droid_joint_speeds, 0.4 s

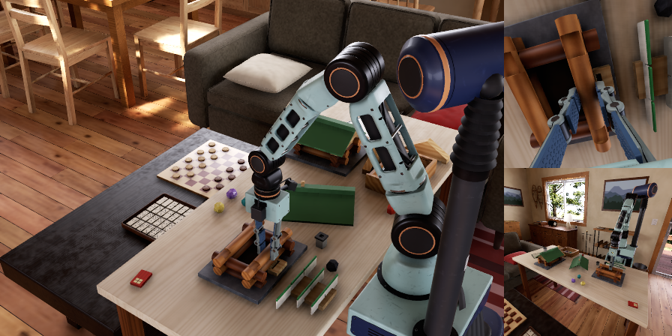R joints -17 21 -15 127 10 33 82, 404 24 68, 0 0 -100, -100 -4 0, 26. Torso joints 286. Base. Camera -277 983 1093, 50 -67 -55, -81 -59 -3

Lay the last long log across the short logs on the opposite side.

[0.02, 0.01, 0.01, -0.01, 0.01, 0.01, -0.02, 0.71, 0.000, 0.000, 0.000, 0.000]
